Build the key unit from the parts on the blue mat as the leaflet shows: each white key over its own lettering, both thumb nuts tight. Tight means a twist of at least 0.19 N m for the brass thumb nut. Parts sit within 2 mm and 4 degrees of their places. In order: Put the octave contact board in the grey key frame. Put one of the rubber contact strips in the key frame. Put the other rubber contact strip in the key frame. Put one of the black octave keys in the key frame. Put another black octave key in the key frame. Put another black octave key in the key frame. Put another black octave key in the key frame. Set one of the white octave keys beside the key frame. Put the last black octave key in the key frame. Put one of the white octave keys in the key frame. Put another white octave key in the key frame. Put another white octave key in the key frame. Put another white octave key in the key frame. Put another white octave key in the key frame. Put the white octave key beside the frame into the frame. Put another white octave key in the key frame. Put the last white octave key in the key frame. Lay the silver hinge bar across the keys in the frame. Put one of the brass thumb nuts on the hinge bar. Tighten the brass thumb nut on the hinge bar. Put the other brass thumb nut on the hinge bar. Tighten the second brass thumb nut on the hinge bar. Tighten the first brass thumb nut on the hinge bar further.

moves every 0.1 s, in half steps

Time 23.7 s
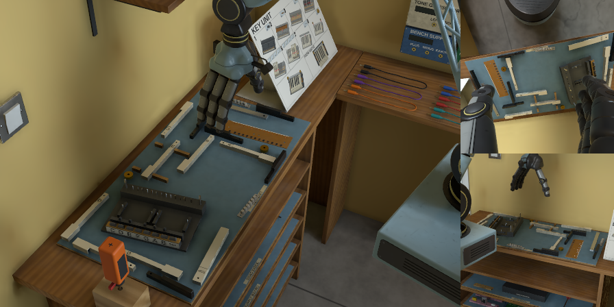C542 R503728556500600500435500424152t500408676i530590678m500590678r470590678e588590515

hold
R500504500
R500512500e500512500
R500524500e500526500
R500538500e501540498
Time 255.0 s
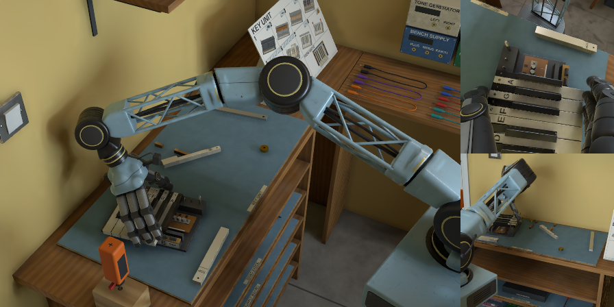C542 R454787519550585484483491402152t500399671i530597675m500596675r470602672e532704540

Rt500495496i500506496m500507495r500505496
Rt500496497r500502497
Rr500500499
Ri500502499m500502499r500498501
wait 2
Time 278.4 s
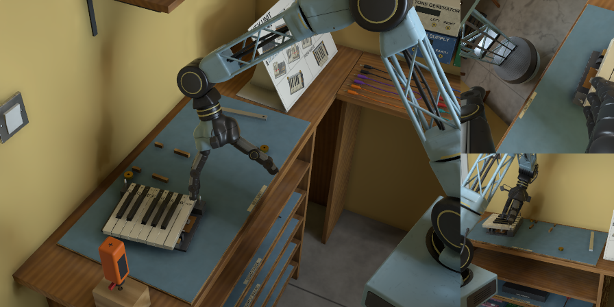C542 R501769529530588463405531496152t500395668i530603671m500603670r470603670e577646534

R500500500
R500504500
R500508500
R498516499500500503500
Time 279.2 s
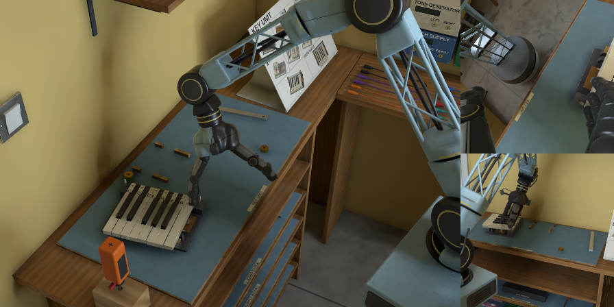C542 R501775528529588463405530496152t500395668i530603671m500603670r470603670e575648536

R502514501
R501506498
R505502494
R509500489
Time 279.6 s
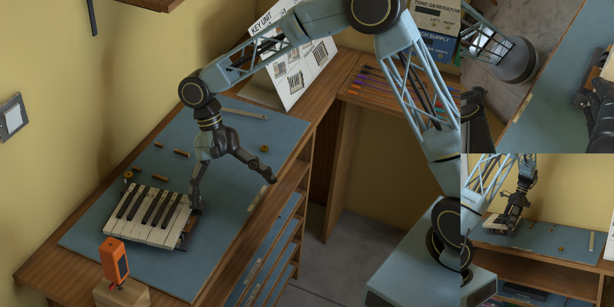C542 R501777528529588463405530496152t500395668i530603671m500603670r470603670e575649536

R516500485
R520500480r500499501
R525500474r500496503
R526500470r500491506
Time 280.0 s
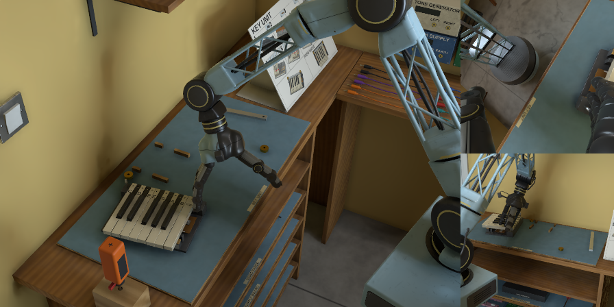C542 R504777526528589464404529497152t500395668i530603671m500603670r470611665e577646534

R528500471r500488507
R525500474r500485509
R522500477r500483509
R520500480r500480511
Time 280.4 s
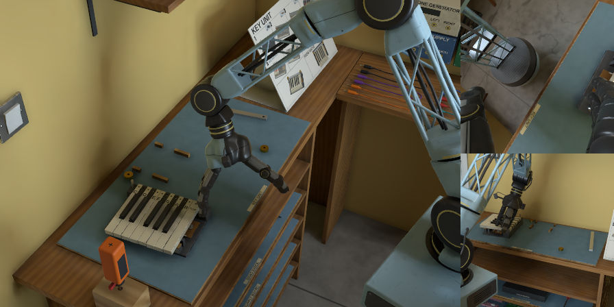C542 R508777520528589464404529497152t500395668i530603671m500603670r470613665e580644531

R516500485r500479511
Rr500481510
Rr500481509
R500500503r500481509
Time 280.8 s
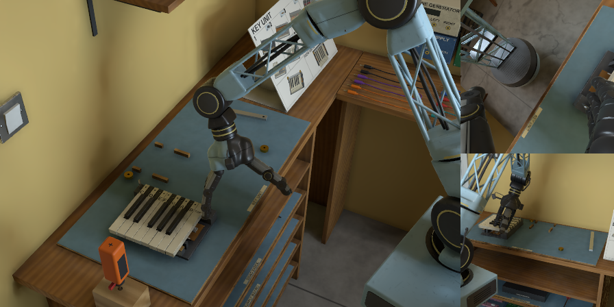C542 R510777519528589464404528497152t500394668i530603671m500603670r470606669e580643531

R496498507r500480509
R496492507
R500486503
R503476497r500490504
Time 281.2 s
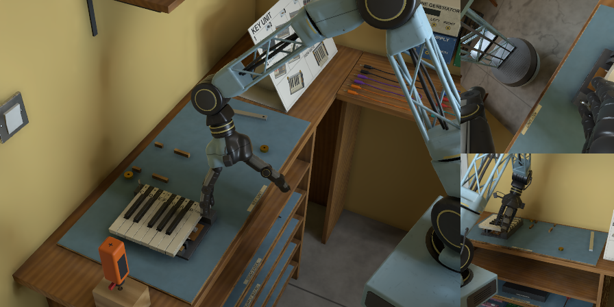C542 R509775520528589464404529497152t500394668i530603671m500603670r470592676e580643531

R503470497r500497501
R501470496r500499500
R501476498r500504498
Rr500511495
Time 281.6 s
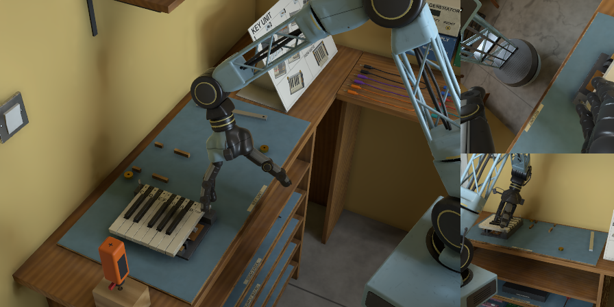C542 R509770520529589464404529496152t500394668i530603671m500603670r470591676e582641529

Rr500512495
R500500500
Rr500504498
hold
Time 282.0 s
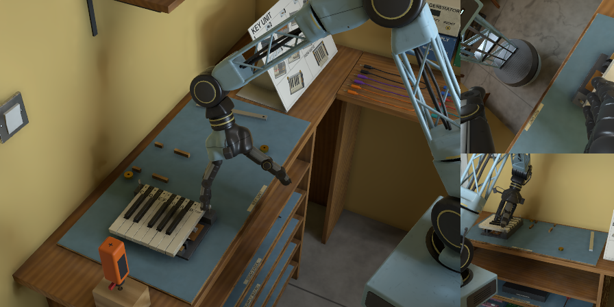C542 R509769520529588463405529496152t500395668i530603671m500603670r470602671e582641529

R496500505
R485500511499502502500
R465500525498506506500
R439498543495510509500e486530538
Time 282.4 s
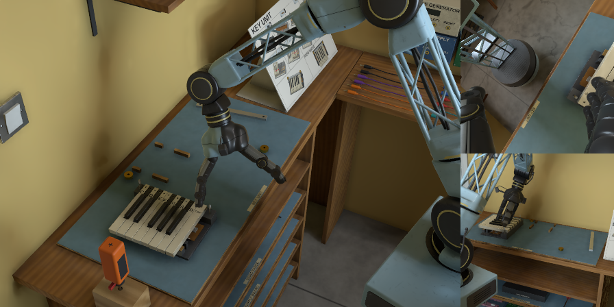C542 R504769523526589462404527498152t500395668i530603671m500603670r470603671e581642531

R415498558492512512500
R397500570490514515500
R386500573490516518500
R385502575490518518500
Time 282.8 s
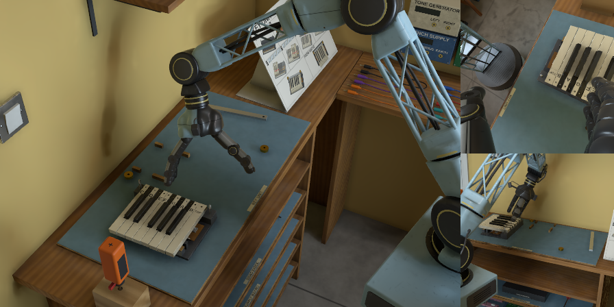C542 R483769537513588454402518506152t500395668i530603671m500603670r470603670e575653541

R383512576488518516500
R383530576488518516500
R388548575488518516500
R398560568488516516500
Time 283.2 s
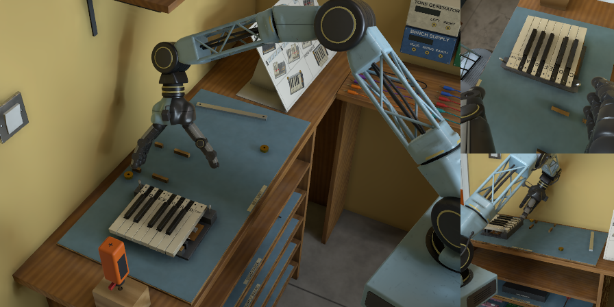C542 R461775552499584446402510516152t500395668i530603671m500603670r470603670e564671552

R417558555491514513500
R442546537494510510500
R466526518
R486512507
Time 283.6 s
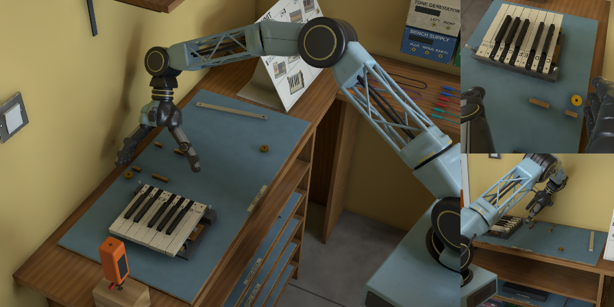C542 R451783559493582443402506521152t500395668i530603671m500603670r470603670e557686558

hold
R500500500
hold
hold
R498506499
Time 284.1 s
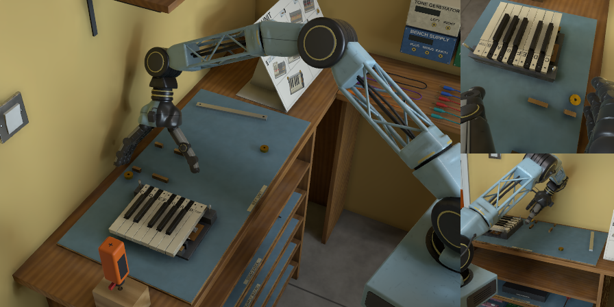C542 R450784559492582444402505521152t500395668i530603671m500603670r470603670e557686558

R498512499499502502500
R497524500
R499530502
R499530502
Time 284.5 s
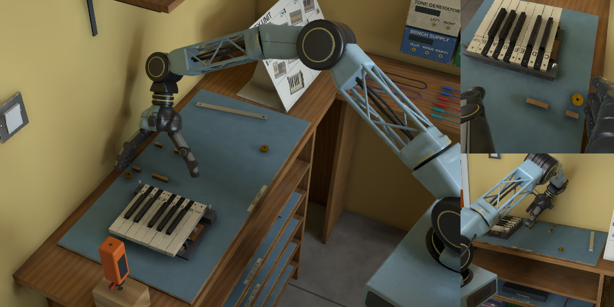C542 R449789559491582443403504522152t500395668i530603671m500603670r470603670e556688559

R500524500
R504512493
R506504484
R508500472500500500500
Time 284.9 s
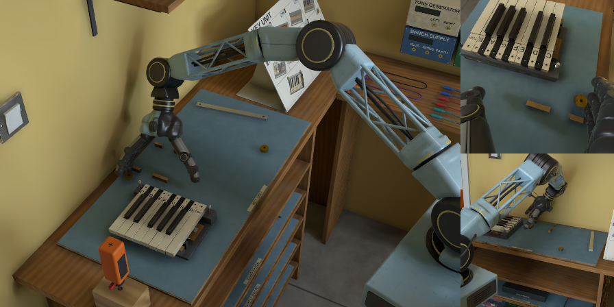C542 R450791558491582443403504522152t500395668i530603671m500603670r470603670e556689559

R512500465
R510500467
R508496475
R503488487
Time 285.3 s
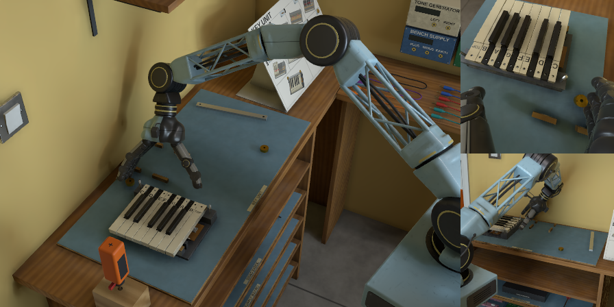C542 R452791551491582443403504522152t500395668i530603671m500603670r470603670e558685558

R503478497
R505474507
R510476516
R513482522
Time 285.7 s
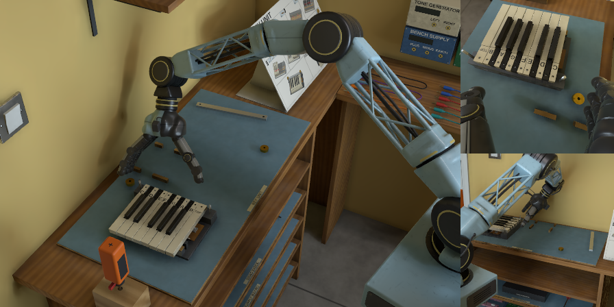C542 R453786553491582443403504522152t500395668i530603671m500603670r470603670e559682557

R511486520
R507492514
hold
hold
hold
